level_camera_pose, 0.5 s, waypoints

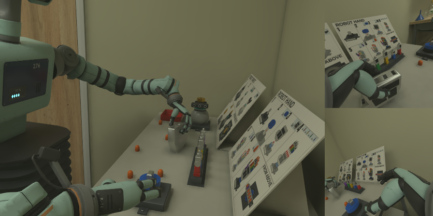R -46 259 409, 9 38 92, 99 -8 -7, 63, tips 12 1 104, 18 77 105, 3 77 105. L 71 327 905, -26 85 -45, -87 0 49, 31, tips 13 -15 105, 18 -57 106, 4 -61 105. Base. Camera 411, 1 26 97, 100 -4 0
R489565352509538592599492493063t500500500i500500500m500500500 L518582476474585455413500549031t500500500i500500500m500500500 B500500500

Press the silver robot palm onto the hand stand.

R489565352509538592599492493064 L517577474474585455413500549011t502469489i499523491m500512496
